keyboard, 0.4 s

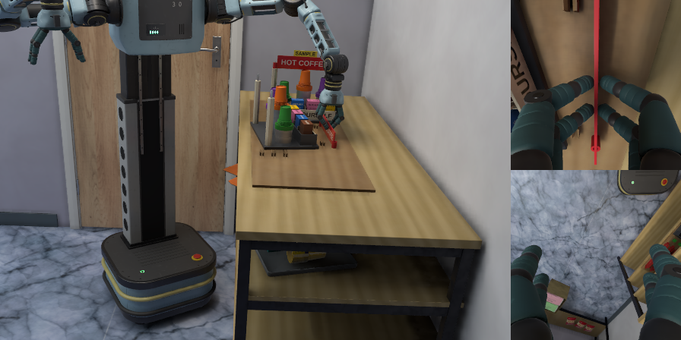R -546 311 1497, 0 100 0, 86 0 51, 112, tips 19 -66 131, 19 66 131, -19 66 131, -19 -66 131. L 296 567 1815, 0 100 0, 100 0 7, 5, tips 19 12 129, 19 -10 129, -19 -9 129, -19 10 129. Base. Camera 619, 2 39 92, 100 -6 0

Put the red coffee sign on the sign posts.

L> f2 z6 thumb 0 0 1 index 0 1 0 middle 0 -1 0 ring 0 1 0
